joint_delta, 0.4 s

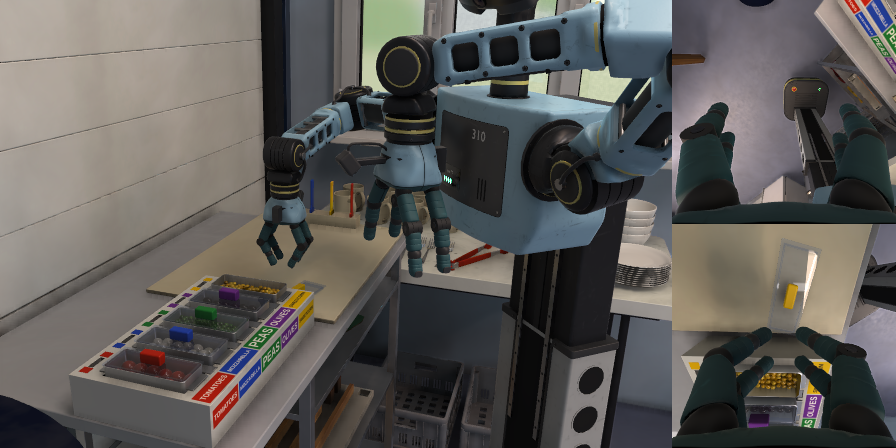R joints 37 88 -51 132 -101 80 82, 342 -321 122, 1 0 -100, -79 62 0, 24, tips 18 -20 131, 19 20 131, -19 20 131, -19 -20 131. L joints -11 131 33 127 -48 79 -42, 347 221 338, 0 0 -100, 0 -100 0, 112, tips 19 66 131, 19 -66 131, -19 -66 131, -19 66 131. Torso joints 785. Base. Camera 703 899 619, -34 -88 -32, -93 36 1

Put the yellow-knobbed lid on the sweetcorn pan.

R438535446491443394620499t500501499i500500500m500500500r500500500 L499501500500500500500500 B500500500
